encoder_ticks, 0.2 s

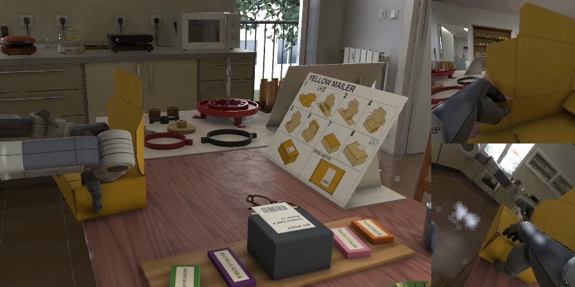R joints 1 31 1 58 53 -96 -95, 490 -58 786, -3 28 -96, -9 96 28, 63, tips 15 20 124, 21 98 125, 4 99 125, -13 97 122, -28 97 106. L joints 14 11 10 69 82 -50 -52, 578 201 813, 43 -68 -59, -87 -15 -47, 0, tips 16 -41 124, 20 -55 126, 4 -51 124, -12 -49 122, -27 -50 109. Torso joints 581. Base. Camera 391 -1042 1219, 36 89 -30, 93 -37 1
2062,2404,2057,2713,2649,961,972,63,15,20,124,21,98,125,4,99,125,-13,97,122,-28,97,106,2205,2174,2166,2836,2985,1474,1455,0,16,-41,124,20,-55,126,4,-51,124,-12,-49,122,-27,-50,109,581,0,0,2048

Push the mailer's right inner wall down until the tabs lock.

2062,2404,2057,2711,2649,962,972,47,16,23,123,21,95,126,4,97,125,-13,96,122,-28,100,105,2205,2174,2167,2832,2989,1476,1447,0,12,-64,113,20,-30,113,5,-43,119,-12,-49,122,-27,-51,109,581,0,0,2048
